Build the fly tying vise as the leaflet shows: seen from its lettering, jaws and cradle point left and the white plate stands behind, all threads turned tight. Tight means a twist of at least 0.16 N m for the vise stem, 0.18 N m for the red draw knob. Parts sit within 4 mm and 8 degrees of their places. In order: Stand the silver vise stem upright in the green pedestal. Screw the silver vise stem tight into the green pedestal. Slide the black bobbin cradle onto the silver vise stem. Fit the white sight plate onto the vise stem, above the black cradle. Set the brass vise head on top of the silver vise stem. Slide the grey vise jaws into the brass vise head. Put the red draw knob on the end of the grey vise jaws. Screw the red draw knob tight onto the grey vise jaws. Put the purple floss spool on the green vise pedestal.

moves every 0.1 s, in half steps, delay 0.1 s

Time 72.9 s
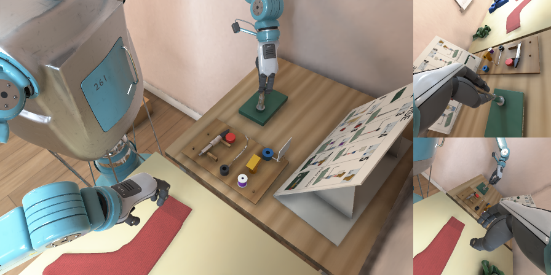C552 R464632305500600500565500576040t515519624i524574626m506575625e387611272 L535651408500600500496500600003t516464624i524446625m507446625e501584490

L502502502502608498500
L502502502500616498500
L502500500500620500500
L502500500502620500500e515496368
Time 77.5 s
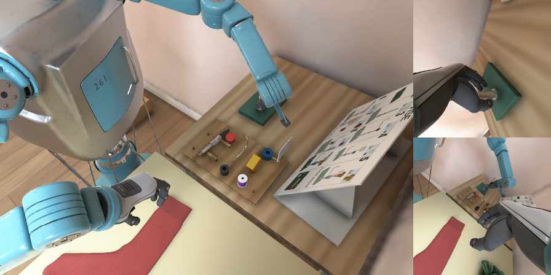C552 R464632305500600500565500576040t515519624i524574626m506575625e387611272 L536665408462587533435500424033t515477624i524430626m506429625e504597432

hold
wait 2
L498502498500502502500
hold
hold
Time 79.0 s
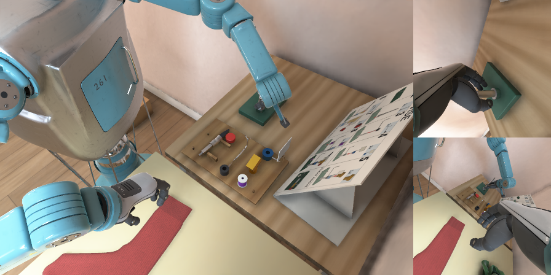C552 R464632305500600500565500576040t515519624i524574626m506575625e387611272 L536665407462586533435500424033t515477624i524430626m506429625e503597432

Li500506500m500505500
Lt500496500i500506500m500505500
Lt500496500i500506500m500505500
Lt500496500i500506500m500505500
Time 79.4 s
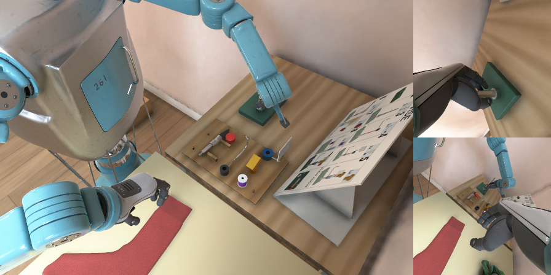C552 R464632305500600500565500576040t515519624i524574626m506575625e387611272 L536665407462586533435500424022t515472624i524436626m506434625e503597432

Lt500496500i500506500m500505500
Lt500501500m500505500
Li500501499m500505500
Lt501494499i499505498m500502499
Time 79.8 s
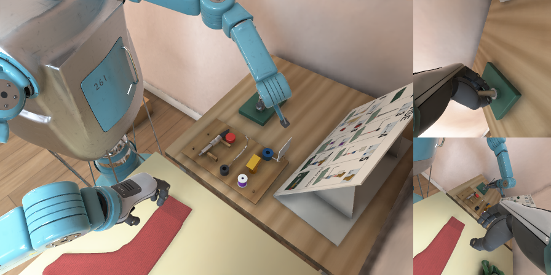C552 R464632305500600500565500576040t515519624i524574626m506575625e387611272 L536665407462586533435500424014t515469625i524441626m506440626e503597432

Lt502482495i498510497m499506497
Lt503472490i497515495m499510494
L498500498500508500500t502478492i497512495m499509495
L498500498500522500500i497513495m500509495
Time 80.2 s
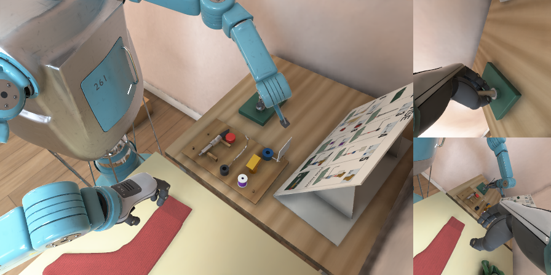C552 R464632305500600500565500576040t515519624i524574626m506575625e387611272 L536665407462586533435500424010t515468624i525443626m506442625e503597432

L498500498500534500500t502478492i497514495m500510496
L498500498500536500500t502480493i497514495m500509496
L498500498500536500500t502479493
L498500498500538502500
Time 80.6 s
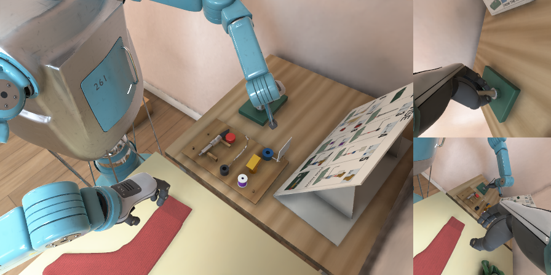C552 R464632305500600500565500576040t515519624i524574626m506575625e387611272 L536665407470586540420501439010t515467624i525443626m507442625e505595435

L496500499500538502500
L496500499500538500500e507480521
L496500499500536500500
L496500499500536502500
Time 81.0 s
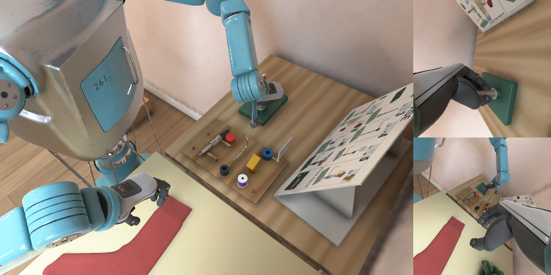C552 R464632305500600500565500576040t515519624i524574626m506575625e387611272 L536665407480586547408500460010t515467624i524443626m507442625e507592440

L496500499500538502500
L496500501500538502500t502478492m499510495
L496500501500536500500t502475490i496516494m499511494
L496500501500536500500t501472489i496518493m499512494e504480524
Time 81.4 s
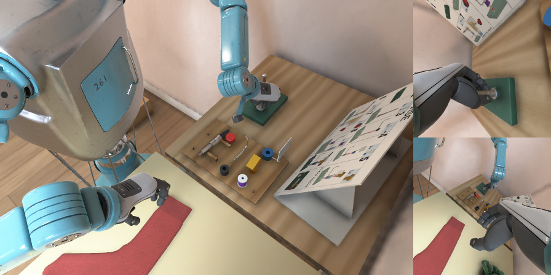C552 R464632305500600500565500576040t515519624i524574626m506575625e387611272 L535665407495586551400500490010t516467624i524442626m507443625e508589445

L496502501500532502500t501471488i496519492m499513493
L498502500500524502500t500472488
L498502500500516500500
L500500500500500500500
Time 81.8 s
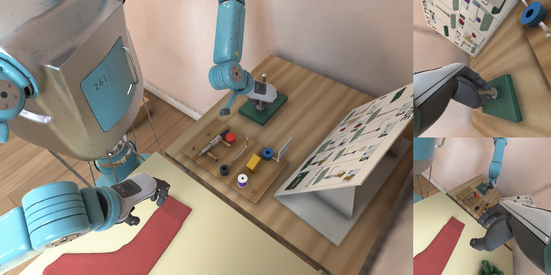C552 R464632305500600500565500576040t515519624i524574626m506575625e387611272 L535665407506586550401500512009t518466624i525442627m507443625e508586450

hold
Lt498473489
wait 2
L500500500500502500500
L500502498500512500500
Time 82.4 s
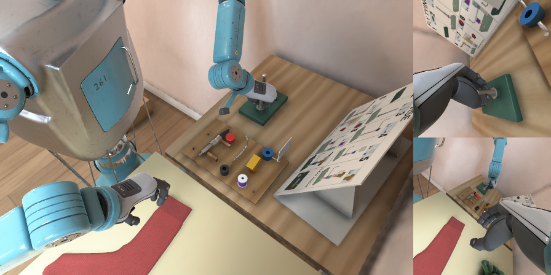C552 R464632305500600500565500576040t515519624i524574626m506575625e387611272 L535665407506586550401500512009t518466624i525442627m507443625e508586450

L500502498500522500500t497473488
L498502498500528500500
L498502498500530500500
L498502498500530500500
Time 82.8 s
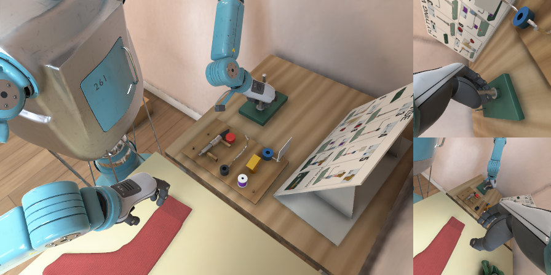C552 R464632305500600500565500576040t515519624i524574626m506575625e387611272 L535665407512586549403500525009t518466624i525442626m507443625e509585453

L498502498500528500500
L500502498500518500500e500488510
L500502498t495474489
hold
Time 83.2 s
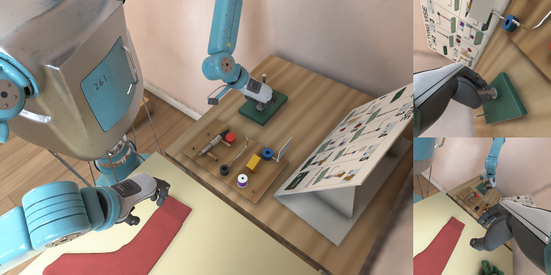C552 R464632305500600500565500576040t515519624i524574626m506575625e387611272 L535665407520586546408500540009t519466624i525442627m507443625e509583457

hold
hold
L500500500500500500500
Lt494474489
hold
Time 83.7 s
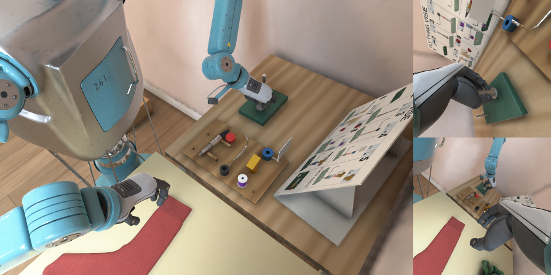C552 R464632305500600500565500576040t515519624i524574626m506575625e387611272 L535665407520586546409500540009t519466624i525442627m507443625e509583457

hold
Lt496484494i497512496m499508496
Lt499497499i500502499m500501499
Lt500501500i500499500m500499500
Lt500502500i500499500m500498500
Lt499502500i499498500m500498500
Lt499502500i500498500m500498500
Lt498507500i500491499m500492499
Lt497513500i499487499m500487499
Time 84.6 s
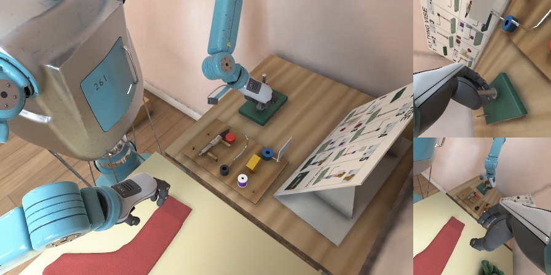C552 R464632305500600500565500576040t515519624i524574626m506575625e387611272 L535665407521586546409500541015t519469624i525438627m507440626e509583457

Lm500487499
Lt498507500m500492500
hold
hold
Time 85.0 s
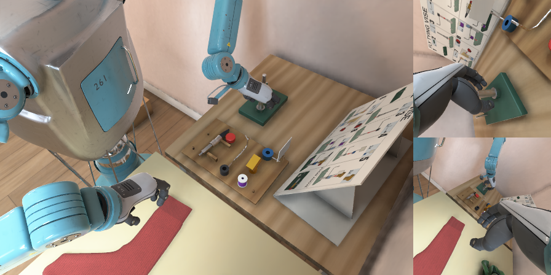C552 R464632305500600500565500576040t515519624i524574626m506575625e387611272 L535665407521586546409500541040t516481624i524426626m507426625e509583457

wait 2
L496478486500502500500t499501500m500499500
L487456472500504500500
L477442455500508500500
L468446442500514502500
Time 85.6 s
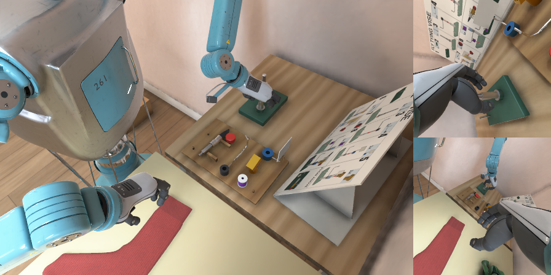C552 R464632305500600500565500576040t515519624i524574626m506575625e387611272 L534660405521586546409500542042t515482624i524425626m507425625e509580456

L458470430498526502500e496480462
L451500419498538502500e495494454
L446514415496544503500e495504454
L446518415497546505500e496522464
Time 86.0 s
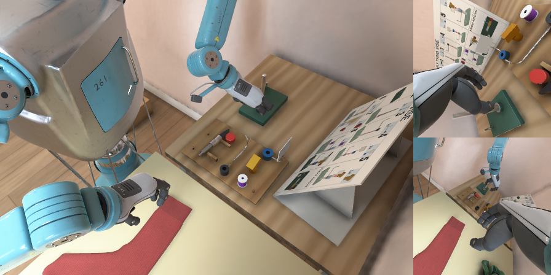C552 R464632305500600500565500576040t515519624i524574626m506575625e387611272 L526654390528587541418499558042t515482624i524425626m507425625e508577448

L446520415497546505500e497538468
L448518415496546503500
L446518417496546503500
L446518417496546503500
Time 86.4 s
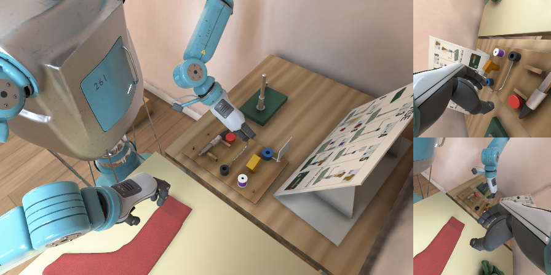C552 R464632305500600500565500576040t515519624i524574626m506575625e387611272 L515658372538588528442499581042t515482624i524425626m507425625e507582440

L451518421496544503500e490512461
L456522430497538505500
L472530454498526502500e493532481
L486536476498514502500e495548497
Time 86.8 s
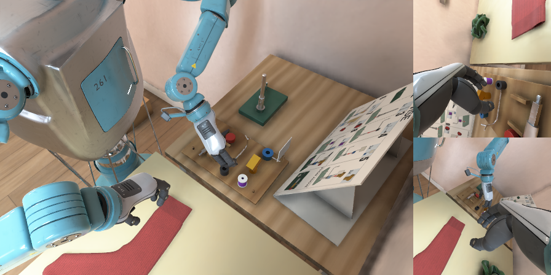C552 R464632305500600500565500576040t515519624i524574626m506575625e387611272 L505662355542590514470500595042t515482624i524425626m507425625e504585431

L495526493e499536504
hold
hold
hold
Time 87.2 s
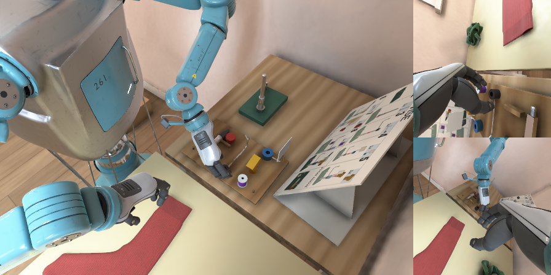C552 R464632305500600500565500576040t515519624i524574626m506575625e387611272 L503667351542590511476500597042t515482624i524425626m507425625e504592431

hold
L502514500
L504530499500498498500
L504534499
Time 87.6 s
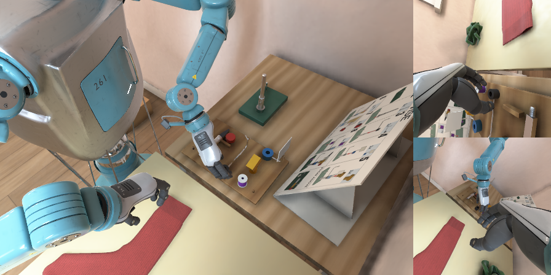C552 R464632305500600500565500576040t515519624i524574626m506575625e387611272 L503669351542590511475500597042t515482624i524425626m507425625e504593431

L502528500
L500516500
hold
Li500499499
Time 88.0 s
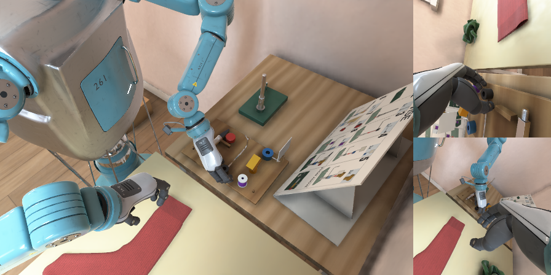C552 R464632305500600500565500576040t515519624i524574626m506575625e387611272 L503673351543590511475500597042t515482624i523426626m507425625e503597430

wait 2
Lt500495500i501503500m500505500
hold
Lm500505500
Lt500496500i500504500m500505500
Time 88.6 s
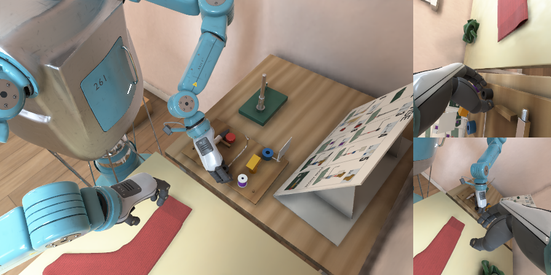C552 R464632305500600500565500576040t515519624i524574626m506575625e387611272 L503673351543590511475501597036t515478624i524426625m507429625e503597430

Lt500497500i500504500m500505500
Lt500497500i500504500m500505500
Lt500497500i500505500m500505500
Lt500496500m500505500
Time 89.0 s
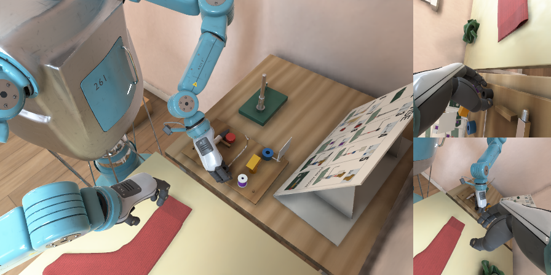C552 R464632305500600500565500576040t515519624i524574626m506575625e387611272 L503673351543590511475501597029t515475624i524428625m507435625e503597430

Li500505500m500505500
Lt500499500i500506500m500505500
Lt500501500i500506500m499500500
Li500507499
Li500508499m500499499
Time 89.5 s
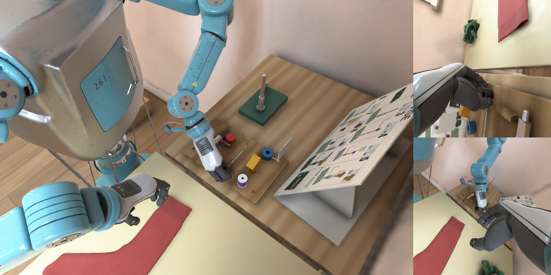C552 R464632305500600500565500576040t515519624i524574626m506575625e387611272 L503673351543590510475501597025t515474624i524431626m507439626e503597430

Li500508499
L500504502
Li500506500
Li500506500
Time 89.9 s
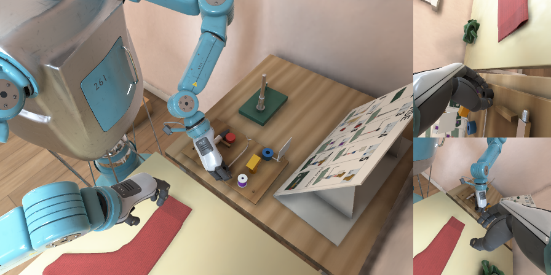C552 R464632305500600500565500576040t515519624i524574626m506575625e387611272 L503673351543590510475501597023t515474624i524436626m507437625e503597430

Li500507499
Lt500495499i499505498m500502499
Lt501486497i498508497m499506498
Lt502477493i498512495m499509496
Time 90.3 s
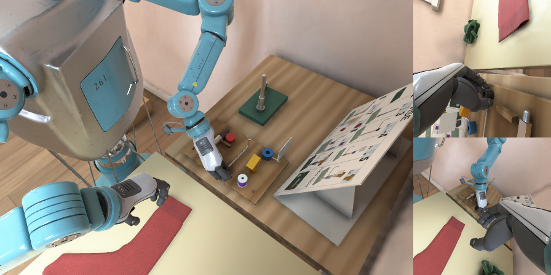C552 R464632305500600500565500576040t515519624i524574626m506575625e387611272 L503673351543590510475501597022t515475624i524438626m507438625e503597430

Lt503476492i498514495m499510496
L501492504i498515495
L501474504m500510496
L505446507t502482495i497513496m500509497e510458513
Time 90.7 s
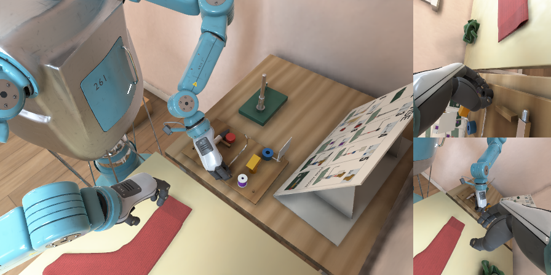C552 R464632305500600500565500576040t515519624i524574626m506575625e387611272 L503673351543590510475501597017t515471624i524438626m506439624e503597430

L511424520t501485496i498510497m500507498e515440528
L523418541e518436550
L534424563t502483495i498511496m500507497e520438574
L543432578t502481494i498512496m500508496e517442591
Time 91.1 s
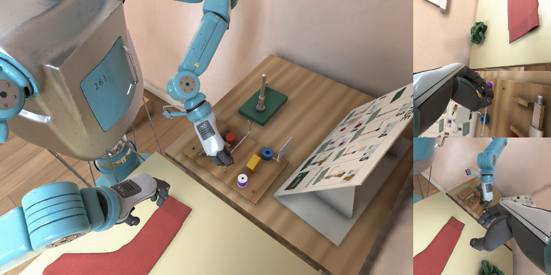C552 R464632305500600500565500576040t515519624i524574626m506575625e387611272 L506659356543590511475501597018t515472624i524439626m506439625e506586436

L545438582t502478493i497513495m500509495e510446600
L546440584m499510495e500448599
L548440584
L548440584t502480494i498512496m499508497
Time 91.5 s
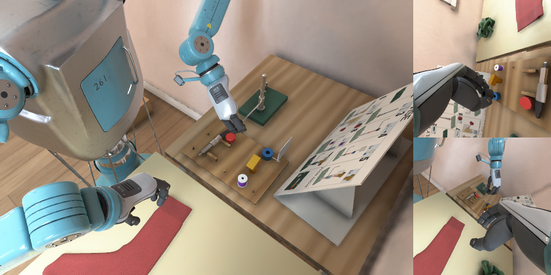C552 R464632305500600500565500576040t515519624i524574626m506575625e387611272 L515645373543590510475501597017t515472624i524439626m507440624e508575457

L548440584t502482494i498511496m500507497
Re502500500 L546440584t502484496i498510497m500506498e467462598
L546440584e461462595
L545450582
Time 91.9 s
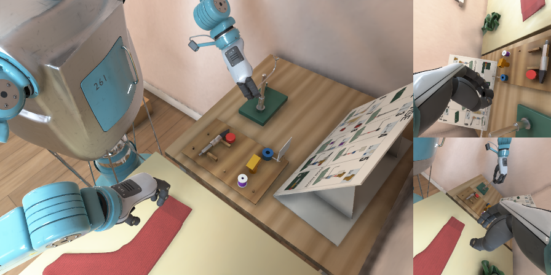C552 R464632305500600500565500576040t515519624i524574626m506575625e387611272 L525633391543590510475501597018t515472624i524439626m506440624e503567478

L545470580
L536502563t502483495m500507497
L522530535t502484495
L508538511
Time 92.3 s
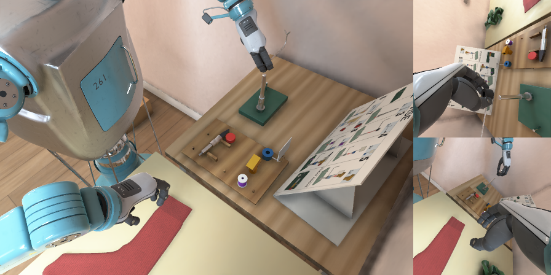C552 R464632305500600500565500576040t515519624i524574626m506575625e386611272 L533626405543590510475501597018t515472624i524439626m506440625e496565494

hold
hold
hold
hold
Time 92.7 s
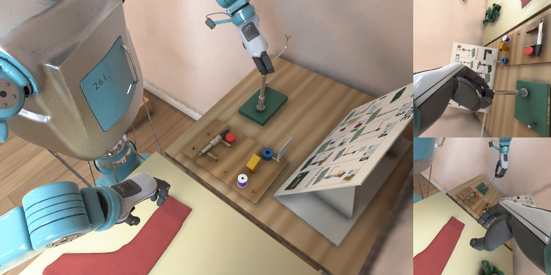C552 R464632305500600500565500576040t515519624i524574626m506575625e387611272 L535631408543590511475500597018t515472624i524439626m506440625e496568495

hold
L500502500
L500506498498500502500
L501508496497500505500
L501508496497498507500
L500506498
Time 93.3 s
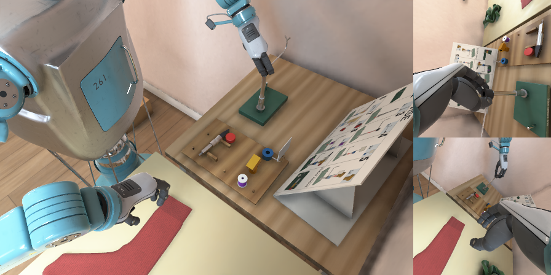C552 R464632305500600500565500576040t515519624i524574626m506575625e387611272 L535632408541590510475501597018t515472624i524439626m506440625e496568495

L500508500
L500510500
L500510500
L500510500
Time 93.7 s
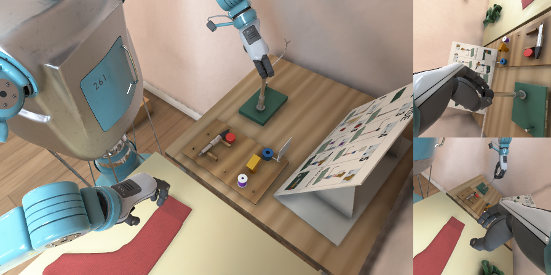C552 R464632305500600500565500576040t515519624i524574626m506575625e387611272 L535634407540591510474501597018t515472624i524439626m506440625e497569494

L500510500
L500508500
hold
hold
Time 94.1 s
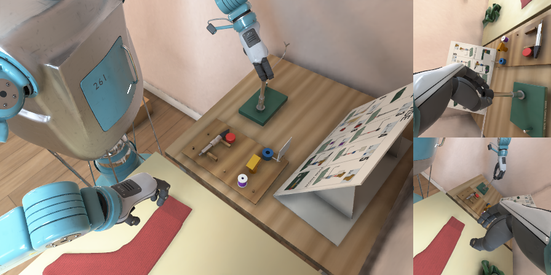C552 R464632305500600500565500576040t515519624i524574626m506575625e387611272 L535636407540591510474501597018t515472624i524439626m506440625e497570494

hold
L500518502
L500536500e506512497
L500550500
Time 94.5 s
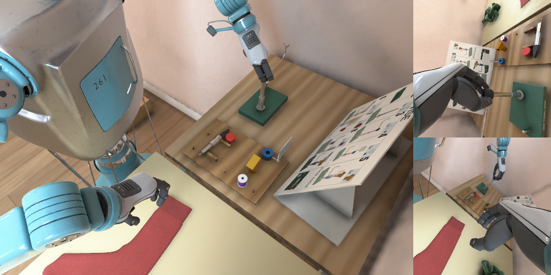C552 R464632305500600500565500576040t515519624i524574626m506575625e387611272 L535638407540591510474501597018t515472624i524439626m506440625e497571494

L500554500
L500556500
L500556500
L500546500
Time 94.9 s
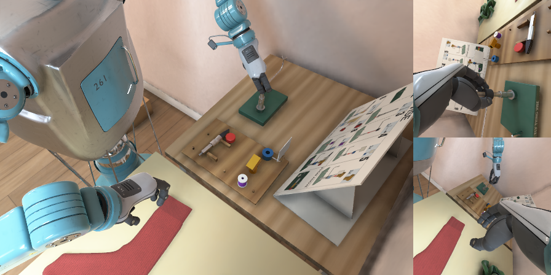C552 R464632305500600500565500576040t515519624i524574626m506575625e387611272 L535650407540591510474501596018t515472624i524439626m506440625e499577493

L500534500
L500518500
hold
hold
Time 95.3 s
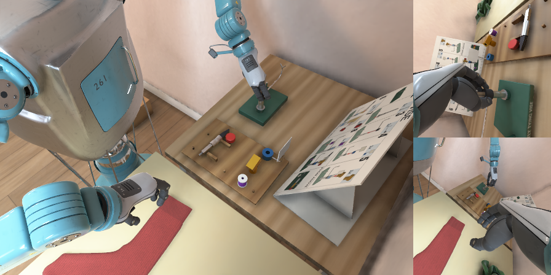C552 R464632305500600500565500576040t515519624i524574626m506575625e387611272 L535656407540591510474501597018t515472624i524439626m506440625e500582492

Lt501488497i499508498m500505498
Lt500496499i499503499m500502499
Lt500501500i500499500m500499500
Lt500501500
Lt500501500i500498500m500498500
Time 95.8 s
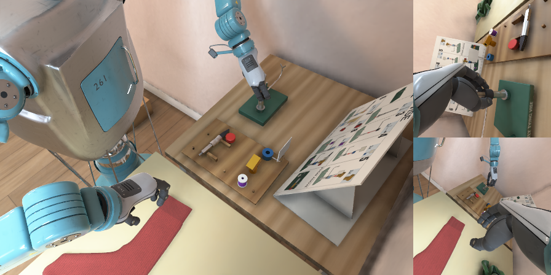C552 R464632305500600500565500576040t515519624i524574626m506575625e387611272 L535656407540591510474501597020t515473624i524438626m506439625e500582492

Lt500502500i500498500m500497500
Lt500505500i500493500m500492500
Lt500511500i499487499m500487500
Lt500509500
